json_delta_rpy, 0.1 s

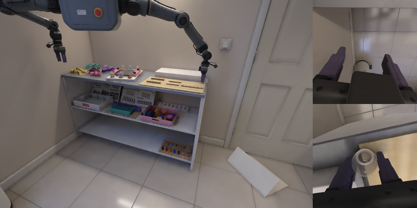R 173 -815 856, 0 0 -100, -92 40 0, 48. L 301 450 991, 0 0 -100, -53 -85 0, 76. Base. Camera -1108 -375 1239, 90 -2 -44, -2 -100 1

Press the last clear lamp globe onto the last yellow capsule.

{"right": {"grip": 0.38}}
